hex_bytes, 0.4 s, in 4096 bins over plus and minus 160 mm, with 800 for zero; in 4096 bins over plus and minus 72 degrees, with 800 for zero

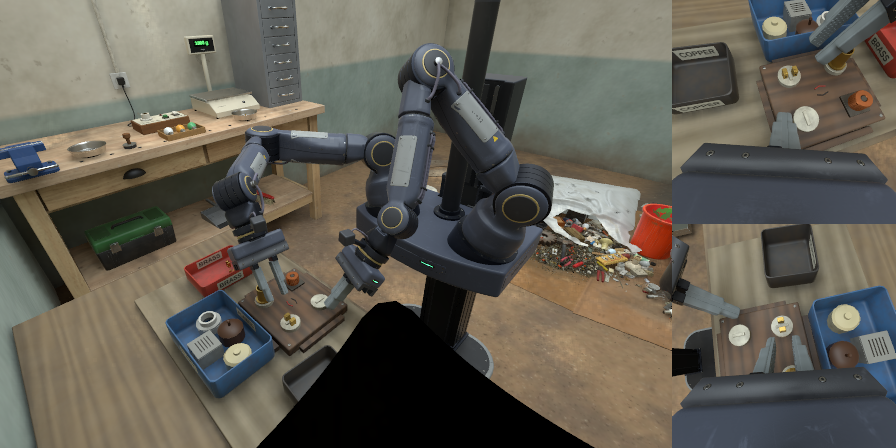R -136 494 517, 35 82 -45, -79 0 -61, 23. L -20 525 516, -62 74 -26, -39 0 92, 0. Base. Camera 591, -1 54 84, 100 2 0

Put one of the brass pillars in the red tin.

8D27DE90F86280177ECA2800800800800800800FFF800800800
